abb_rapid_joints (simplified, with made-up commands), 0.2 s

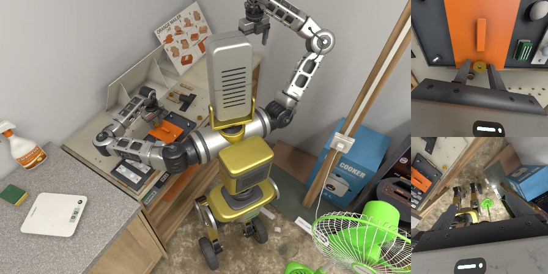R joints 164 43 -122 89 -39 115 -137, 317 -250 438, 0 0 -100, 0 -100 0, 110. L joints 83 49 -82 106 -94 93 -105, 435 205 74, 1 0 -100, -32 95 0, 40. Torso joints 377. Base. Camera -504 320 1088, 58 -23 -78, -43 -90 -6
T_ROB_R: MoveAbsJ [164.4,42.9,-121.5,89.0,-39.4,115.5,-137.3], v10, fine, tool0;
T_ROB_R: g_MoveTo 110.0;
T_ROB_L: MoveAbsJ [82.8,49.1,-82.3,106.2,-94.3,93.2,-104.9], v10, fine, tool0;
T_ROB_L: g_MoveTo 39.9;
Set_torso [377.2];
Set_base [0.0,0.0,0.0];

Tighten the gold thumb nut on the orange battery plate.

T_ROB_L: MoveAbsJ [82.8,49.1,-82.4,106.2,-94.1,93.2,-105.3], v10, fine, tool0;
